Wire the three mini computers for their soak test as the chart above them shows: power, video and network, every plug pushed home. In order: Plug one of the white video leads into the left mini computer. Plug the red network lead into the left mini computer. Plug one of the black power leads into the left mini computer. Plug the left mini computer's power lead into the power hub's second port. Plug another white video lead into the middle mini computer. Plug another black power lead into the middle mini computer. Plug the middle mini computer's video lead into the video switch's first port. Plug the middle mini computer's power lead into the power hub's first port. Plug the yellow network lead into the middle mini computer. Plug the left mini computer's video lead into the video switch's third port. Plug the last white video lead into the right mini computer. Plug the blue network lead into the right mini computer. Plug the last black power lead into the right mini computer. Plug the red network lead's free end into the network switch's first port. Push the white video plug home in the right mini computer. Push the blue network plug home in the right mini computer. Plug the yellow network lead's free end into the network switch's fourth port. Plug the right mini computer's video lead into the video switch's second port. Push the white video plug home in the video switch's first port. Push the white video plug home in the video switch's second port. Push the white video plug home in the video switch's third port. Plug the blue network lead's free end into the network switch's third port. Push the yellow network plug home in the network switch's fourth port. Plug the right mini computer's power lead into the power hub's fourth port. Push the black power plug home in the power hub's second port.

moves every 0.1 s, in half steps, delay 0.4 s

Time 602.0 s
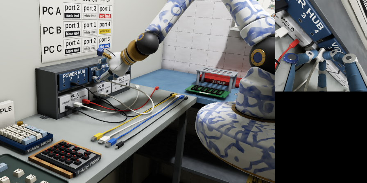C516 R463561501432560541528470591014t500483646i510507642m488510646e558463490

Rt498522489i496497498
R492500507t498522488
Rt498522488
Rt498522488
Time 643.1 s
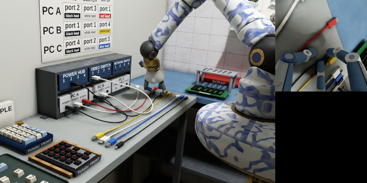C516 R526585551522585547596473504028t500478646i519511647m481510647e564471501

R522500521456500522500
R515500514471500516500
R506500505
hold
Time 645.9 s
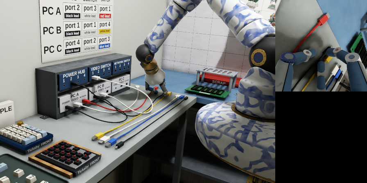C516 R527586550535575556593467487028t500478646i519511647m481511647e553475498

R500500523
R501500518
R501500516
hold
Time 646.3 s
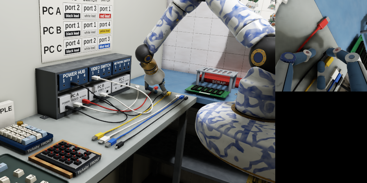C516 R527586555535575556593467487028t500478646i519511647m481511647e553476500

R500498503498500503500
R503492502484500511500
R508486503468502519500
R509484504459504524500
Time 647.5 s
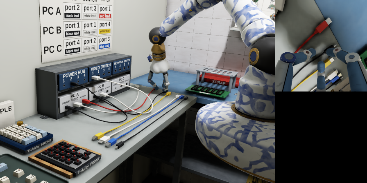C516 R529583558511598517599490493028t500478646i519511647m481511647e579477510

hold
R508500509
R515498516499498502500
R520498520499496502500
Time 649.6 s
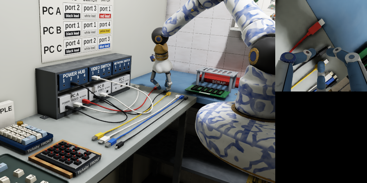C516 R532583561520593530598482492028t500478646i519511647m481511647e570473506

R492500491525500484500e455514486
R495508496516500489500
R499516502
R502516501
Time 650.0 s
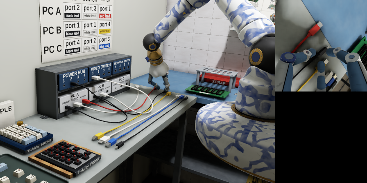C516 R530583560532582547595471486028t500478646i519511647m481511647e558474501

R499512502
R495506504
R492504507m498499501
R491504508m498498501
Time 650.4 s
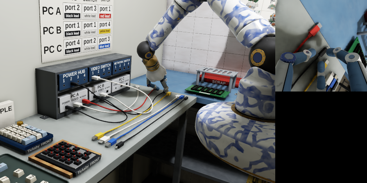C516 R529585559536576554593467484028t500478646i519511647m481511647e554477501

R491504508m497498501
Rm497498501
R499500502499500502500
R505492504484500511500
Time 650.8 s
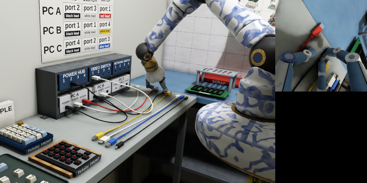C516 R528586560537576554593467484027t500478646i519511647m483512646e554478501

R510486507469500522500
R513484510462500527500
R513488510460500527500m500501500
R516492509458500529500
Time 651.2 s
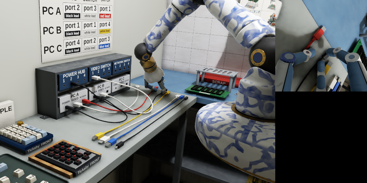C516 R527586561536577553593467484028t500478646i519511647m481510647e555478502

R519496512458500529500m501501499
R519498512458500529500
R517500510460500527500
R512500507474500518500
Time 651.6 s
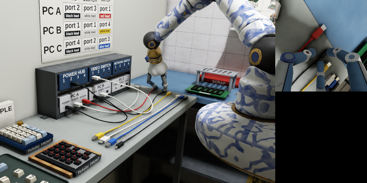C516 R529584562523591534597479490028t500478646i519511647m480510647e567475506

hold
R498500499498500503500
hold
R502500501
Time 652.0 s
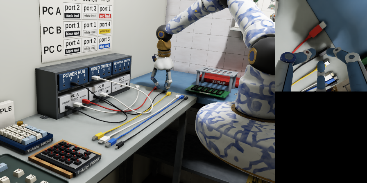C516 R533584563503600504600497494028t500478646i519511647m481511646e585482515

R503506502500496500500
R505512504500492500500
R505514504
R502514501
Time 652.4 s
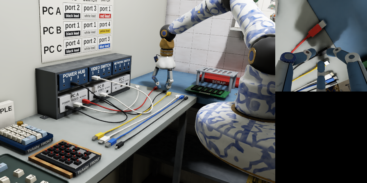C516 R533584563501600501600499494028t500478646i519511647m481511646e586483515

R500512500
R501512498
R500514497
R500514497t500503500i501501501m501499501
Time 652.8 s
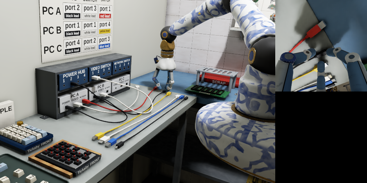C516 R533586564501600501600499498028t500478646i519511647m481511646e586484516

Rt500505500i502502501m503498500
hold
Rt500505500i503502502m504498500
Rt500505500i504503502m504498500
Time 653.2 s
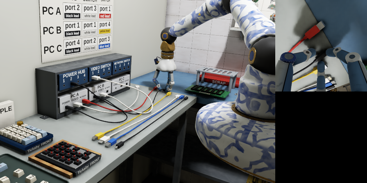C516 R534587564501600502600499497027t500478646i519510645m481511646e586485516

Rt500505500
Rt500505500m504498500
Rt500500499i504503503m502499500
Rt500502498i500500501m503498498
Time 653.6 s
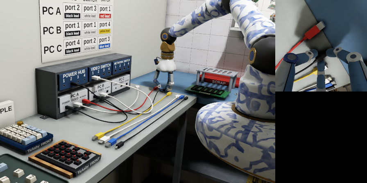C516 R534587564501600503600499497021t500484647i519510644m485509646e586485516

hold
Rm502498499
hold
hold
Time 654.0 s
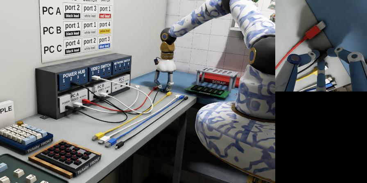C516 R533587564501600502600499498019t500487647i521512644m487508647e586485516

R498502496514498491500
R498498496532498481500
R498498493538500476500t500502500m502499499
R496498495539500475500
R496500495541500476500
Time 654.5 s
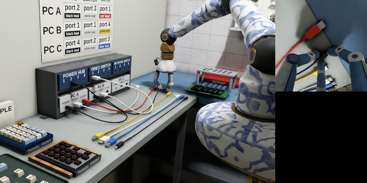C516 R534588564501600502600499497019t500487646i522513645m488508646e586485516

R496500495541500476500
R498502493541500476500
R496502495541500476500m500497500
R496504495541500476500
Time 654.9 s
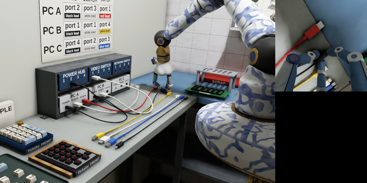C516 R533587563518594529598483496018t500488646i521512645m488508646e571476507

R496506495541500476500e429532481
R496506495541498476500
R495506496541498476500
R496508495542500477500
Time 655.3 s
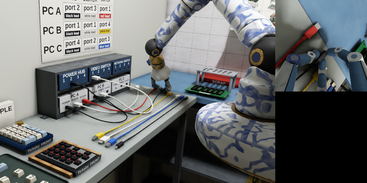C516 R533587563531581550595470490017t500487646i521512645m490509645e559475502

R496504495540500477500
R498502496526498485500
R498500499
R500498500504500498500t500503499m502498499
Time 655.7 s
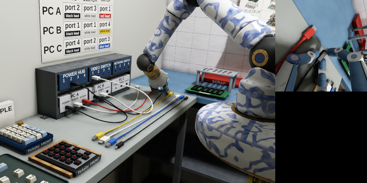C516 R533587562544555571588458479018t500487647i521512645m489508646e542485498

hold
hold
Rt500504498i498499500m503497498
R500498500t500505498i496498499m505495497
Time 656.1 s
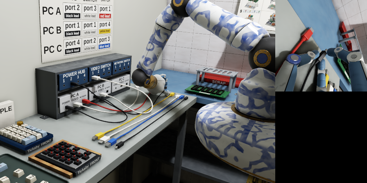C516 R533587562547540579584454473018t500487647i521512645m488508646e537490496

R500494500i496498499m506495497
R500492500t500505498
R500492500t500505498
R500492500
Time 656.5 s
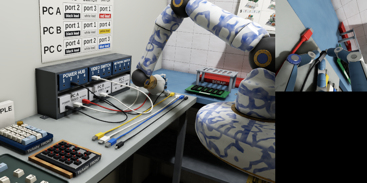C516 R532587562547539579584454472017t500488646i520511645m489508646e536490496

R500490500
R501490498
hold
R500498500
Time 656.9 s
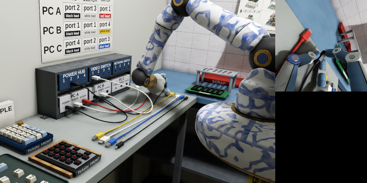C516 R532586562547539579584454472014t500488646i517510644m490509646e537489496

hold
hold
R498468493496488502500
R492434484492474504500
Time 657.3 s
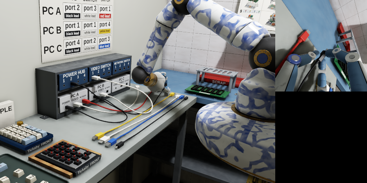C516 R532584562547539579584454472014t500488646i517509644m490509646e537488495

R479412459488462506500t500506497i498499499m506494496
R463414437486456505500
R450426420485456504500t500507497i497498499m507493496
R442442411486460502500t500508496i496498499m508492495e546426439
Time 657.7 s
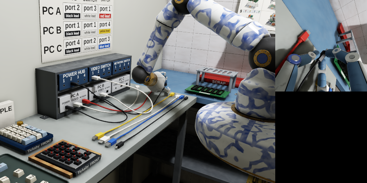C516 R532582562545540580585454475014t500488646i517509644m490509646e538485494

R435456406487464500500t500509496i495497498m509491494e535446444
R431466405487466500500t500510495i495497498m511489493e525458446
R429474401487466500500t500511494i495497497m512488491e517468450
R428480400488468499500i497498498e513476457
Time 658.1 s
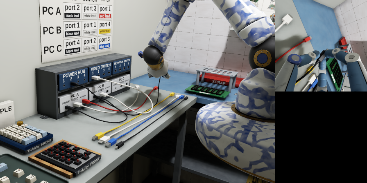C516 R523563547515550586589456510012t500489646i515508643m490509646e551460479

R425486401488470499500
R425490401488470499500i498500499
R425494403490470497500
R422496404490470497500
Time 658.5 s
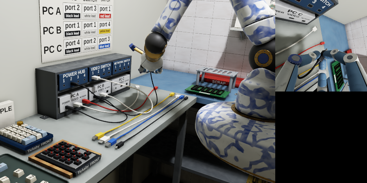C516 R510557530496556583585458532009t500490646i512507642m491509646e555453471

R421500405490470497500t500509495i501501501m509488493
R421502405490468497500t500510495i499500500m510487492
R420504407491468496500t500511494i498500500m511486491
R419508409489466494500
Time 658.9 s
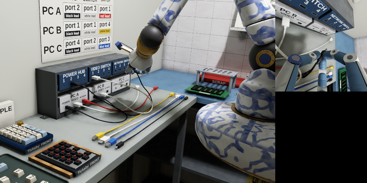C516 R492555506478563575573460555008t500490646i511507642m491509646e555451462

R415510413489464494500e471518506
R414512418488460493500
R410516427489456492500m510485491
R410518440487454490500
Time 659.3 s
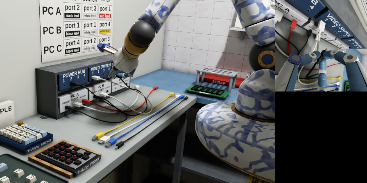C516 R475556486464568564557462573009t500490646i512507642m491509646e549453460

R423516467490460493500
R440512490494470495500
R467508500497484498500
R488504503
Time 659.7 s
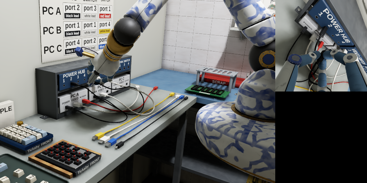C516 R456559469453575546532465588008t500490646i511507642m491509646e542459462

Rt499509495i502501501m508486493
Rt499507496i504503502m506488494
Rt499508496
Rt499509495m507488494
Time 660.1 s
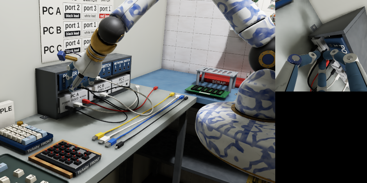C516 R446561465449579535514468594008t500490646i511507642m491509646e539462465

Rt500506497i502500500m504493497
hold
R500500500502500507500
R497500500505500514500
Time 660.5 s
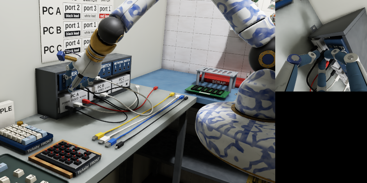C516 R446561466448578535515468594012t500489646i514509644m490508646e539462465

R494500501505500514500
R493498502504500508500
R496500502502500504500
hold
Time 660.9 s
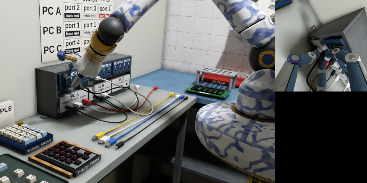C516 R446561466446576535516468593013t500489646i516509644m490508646e539462464

hold
hold
R498498503502502501500
R494498505
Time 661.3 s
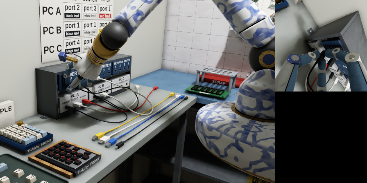C516 R445561466442573537517467593013t500489646i516509644m490508646e538462464

R492498504
R495500504
R496500502
Rt499507497i499499500m507491496
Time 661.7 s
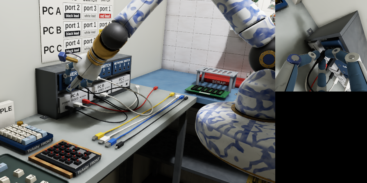C516 R444561466442572538518466592013t500489646i516509644m490508646e538462464

Rt499508496i497498499m508491495
Rt499509495i496498498m509490493
Rt499511494i494497497m511489492
R496500505t499512494i494497497m512488491
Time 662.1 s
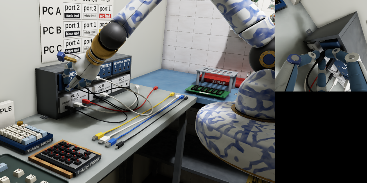C516 R443561467442572538518466592013t500488646i516509644m489508646e538463464

R494498508t499512494i496498498
R491498508t499512494
R491500508t499511494
hold
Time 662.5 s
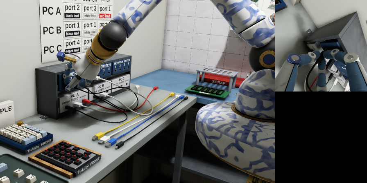C516 R443561467442572538518466592009t500489646i512507642m490508646e538463464

hold
Rt499512494i499499500
hold
Rt499509496m509491494
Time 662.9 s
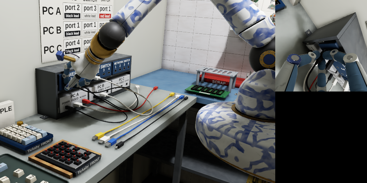C516 R442561467442572538518466592008t500489646i511506641m490507645e537463464

R498502506t500503499i499500500m503497499
R500502503t500499500i501500500m499500500
Rt500499500i501501500m499501500
Rt500498499i502502500m499501499
Rt500498499i503502500m498501499
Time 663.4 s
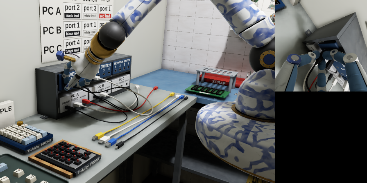C516 R443561467442572538518466592009t500488646i511506642m490508646e537463464

R502500501502500504500
R512504497514498521500i504502501m498501500e496502495
R524508488528494539500i504503501e483512492
R526512482534490551500i501501500m497501501e464532495
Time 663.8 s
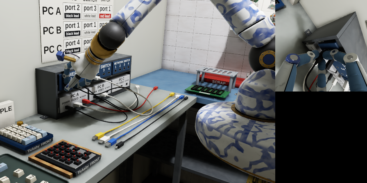C516 R443561468442572538518466592012t500486646i511506641m488509645e537463464

R520512483531488551500t500499500i499499500m496501501e451550498
R511508486519492534500t500496501i501500503m494502502
Ri502501504m497501501
R502500497502500504500
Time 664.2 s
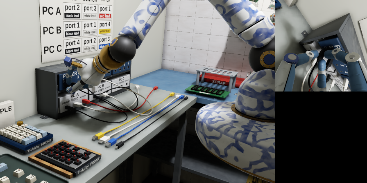C516 R446562467427550546524456587016t500485645i515509642m487509645e534466463

Rt500498500i501501502
Rt500499500
Ri501501501
R502498501
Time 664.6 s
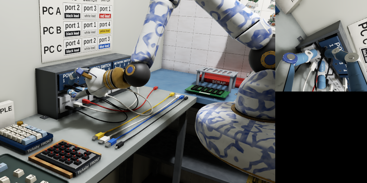C516 R447562465419535547528453584023t500481646i516509645m483511646e529471463

R503498502t500502500i499499500m502498500
Rt500504500i497498500m503497500
Rt500504500i496498500m503497500
Rt500504500m504498500
Rt500504500i496498500m504498500
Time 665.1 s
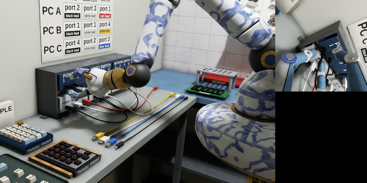C516 R447562465419534547528453584024t500480646i517510646m483511646e529471463

Rt500504500i496498500m504498500
Rt500504500i496498500m504498500
Rt500504500i496498500m504498500
Rt500504500i496498500m504497500
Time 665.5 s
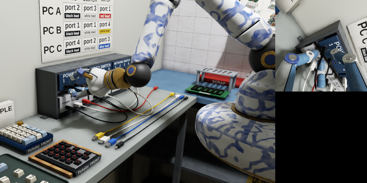C516 R448562465419534547528453584015t500485646i514508646m487508646e530471463

Rt500504500i496497500m501500500
Rt500504501i501500500
Rt500502499i497498498m504498498
Rt500505497i492496496m510495496
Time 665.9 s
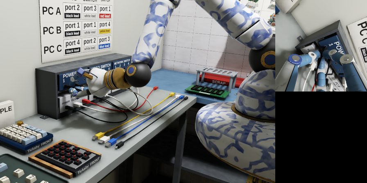C516 R448562465419534547528453584006t500490646i510506647m490506647e530471463

Ri492495496
Rm509495496
R496500502t500506497i492496496m510495495
R492498504
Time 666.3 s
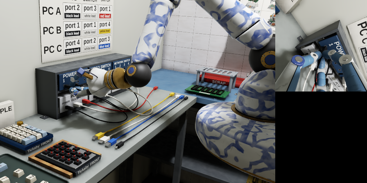C516 R448562465419534547528453584003t500492647i509505646m491505647e530471463

R491498506
R490498507
hold
hold
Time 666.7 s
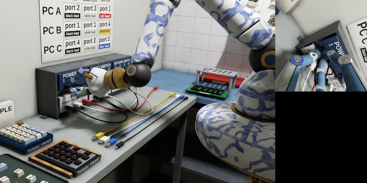C516 R447562465419534547528453584002t500491647i507504646m491504647e530471463

hold
R491502506
R490504507
R488502509
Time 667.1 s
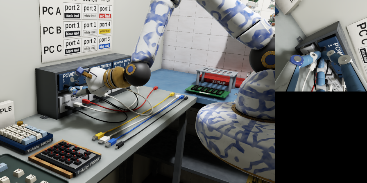C516 R447562465419534547528453584002t500491647i507504646m491504647e530470463

R487500510
R487498510
R486498512
hold
R490498507
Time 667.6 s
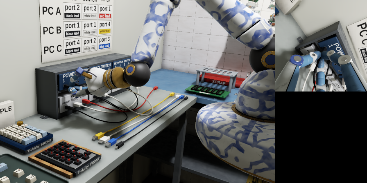C516 R447562465418534547528453584002t500491647i507504646m491504647e530471463

R490496507
hold
R490498507
R490500507
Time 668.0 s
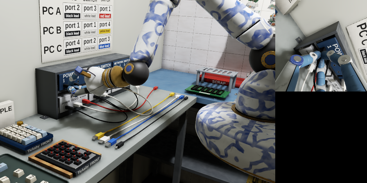C516 R446561466419534547528453584002t500491647i507503646m491504647e530470463

R490502507
R490504507
hold
hold
hold
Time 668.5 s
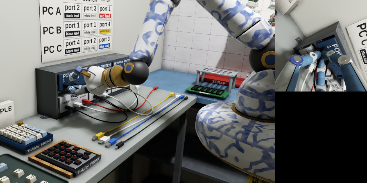C516 R446561466419535547528453584002t500491647i507503645m491504647e530470463

R495502504t500505498i495498498m508497496
R499502502t500498499i502501500m502501498
R500502500t500491500i508505501m494505499
R503502500t500489500i511507501m491506500
R505500496t500490500i512507501m491506500
